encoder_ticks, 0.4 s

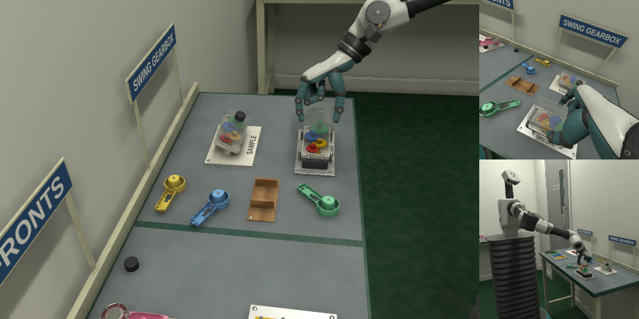R joints -22 78 95 106 -31 -10, 391 -480 96, 0 37 -93, 100 3 1, 36, tips 15 12 124, 15 81 125, 6 45 63, -11 43 56, -22 42 51. Torso joints 385. Base. Camera 406 337 585, 15 -79 -60, -99 -16 -5
1793,2940,3127,3252,1695,1939,36,15,12,124,15,81,125,6,45,63,-11,43,56,-22,42,51,385,0,0,2048

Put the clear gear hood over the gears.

1818,2888,3114,3192,1673,1959,21,16,27,122,16,66,123,7,45,63,-11,43,56,-22,42,51,385,0,0,2048
